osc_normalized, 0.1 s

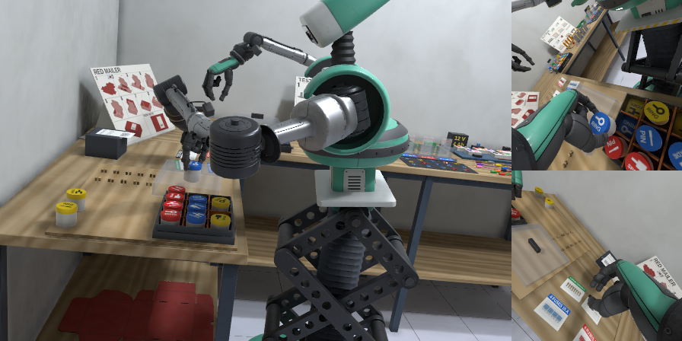R 417 -341 1044, 1 0 -100, 91 41 1, 16, tips 15 31 124, 24 62 125, 6 62 125, -10 40 66, -22 39 59. L 398 67 926, 2 -1 -100, 43 90 -1, 25, tips 15 -18 124, 15 -73 125, 6 -45 62, -10 -42 56, -22 -42 51. Camera 169 1317 1298, 5 -96 -28, -99 -9 13

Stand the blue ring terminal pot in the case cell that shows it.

[0.000, 0.000, 0.000, 0.000, 0.000, 0.000, 0.66, 0.000, 0.000, 0.000, 0.000, 0.000, 0.000, 0.000, 0.000, 0.000, 0.000, 0.000, 0.000, 0.000, 0.000, 0.000, -0.028, 0.017, -0.023, 0.009, -0.001, -0.012, 0.79, 0.000, 0.000, 0.000, 0.000, 0.000, 0.000, 0.000, 0.000, 0.000, 0.000, 0.000, 0.000, 0.000, 0.000, 0.000]
